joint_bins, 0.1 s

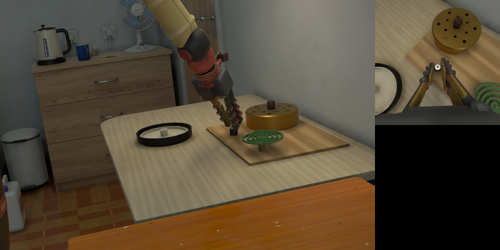R joints -26 55 11 80 78 13 82, 731 416 52, 35 42 -84, 77 -64 0, 19. Torso joints 241. Camera 505 -918 417, 7 96 -26, 99 -11 -11

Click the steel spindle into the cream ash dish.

128 128 128 128 128 128 128 0 128
